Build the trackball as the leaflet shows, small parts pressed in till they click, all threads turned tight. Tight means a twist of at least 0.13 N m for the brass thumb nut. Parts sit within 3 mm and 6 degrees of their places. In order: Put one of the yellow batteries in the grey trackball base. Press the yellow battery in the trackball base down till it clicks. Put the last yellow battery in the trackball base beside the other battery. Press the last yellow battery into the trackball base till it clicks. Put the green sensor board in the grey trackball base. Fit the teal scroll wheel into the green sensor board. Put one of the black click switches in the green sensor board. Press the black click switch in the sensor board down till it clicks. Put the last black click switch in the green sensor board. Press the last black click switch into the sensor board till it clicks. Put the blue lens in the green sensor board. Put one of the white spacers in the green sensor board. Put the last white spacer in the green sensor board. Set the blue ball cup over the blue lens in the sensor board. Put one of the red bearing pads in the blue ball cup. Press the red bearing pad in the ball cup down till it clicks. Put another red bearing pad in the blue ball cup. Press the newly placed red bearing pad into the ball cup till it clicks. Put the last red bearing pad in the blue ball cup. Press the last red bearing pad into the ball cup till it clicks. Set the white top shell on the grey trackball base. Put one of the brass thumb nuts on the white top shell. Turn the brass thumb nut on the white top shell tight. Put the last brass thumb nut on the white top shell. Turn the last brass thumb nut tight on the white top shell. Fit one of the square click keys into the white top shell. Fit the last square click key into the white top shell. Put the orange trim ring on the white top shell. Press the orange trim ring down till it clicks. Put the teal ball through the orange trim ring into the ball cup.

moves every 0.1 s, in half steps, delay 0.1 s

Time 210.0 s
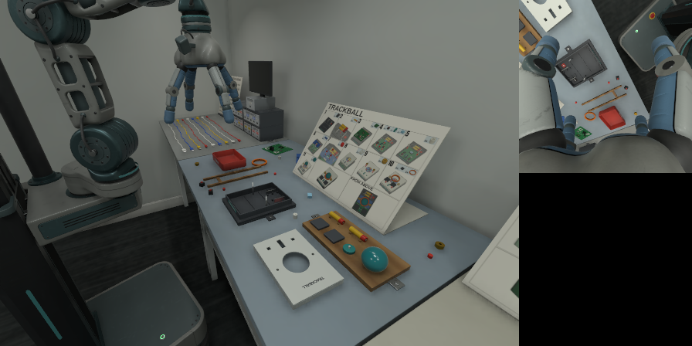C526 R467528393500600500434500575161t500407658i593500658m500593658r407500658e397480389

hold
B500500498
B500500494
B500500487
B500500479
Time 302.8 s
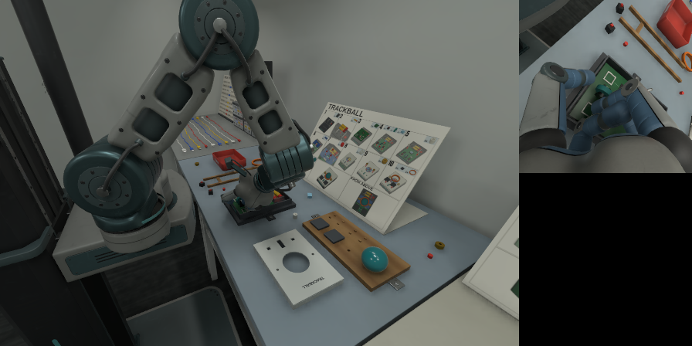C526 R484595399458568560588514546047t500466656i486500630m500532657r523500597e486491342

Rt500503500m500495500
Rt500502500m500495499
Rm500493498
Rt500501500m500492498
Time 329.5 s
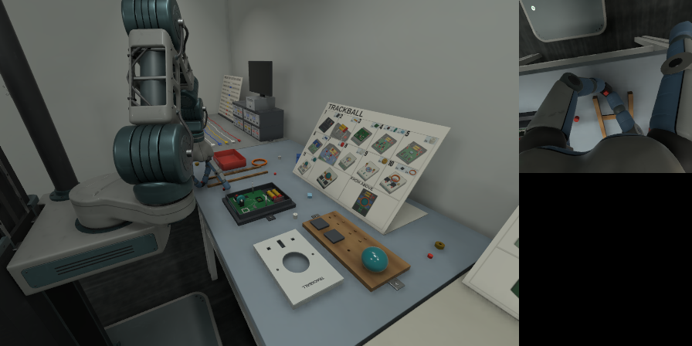C526 R444601438499600500546500589012t500485657i612500648m500516658r386500646e448484388

R500490500
R500488500
R500486500
hold
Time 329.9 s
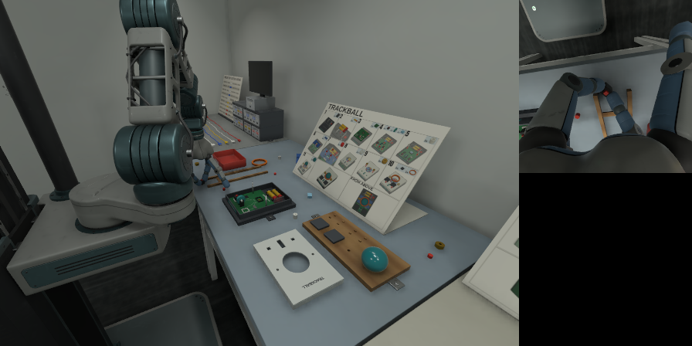C526 R444598438499600500546500589012t500485657i612500648m500516658r389500648e448483387

hold
hold
R505484496498502499500
R513470484498506499500
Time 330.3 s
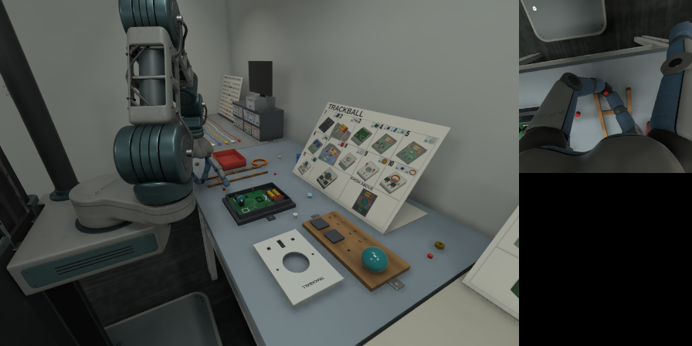C526 R444597438499600500546500589012t500485657i612500648m500516658r389500648e448482386

R534468461500516500500
R555474439500524500500
R567478425500530500500
R572478420500532500500
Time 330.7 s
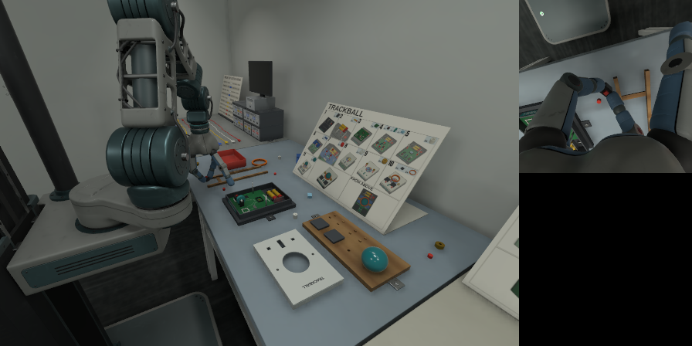C526 R453591429500600500557500582012t500485657i612500648m500516658r389500648e450479376

R573478421500532500500
R573478421498532499500
R572478420498532499500
R572478420498534499500
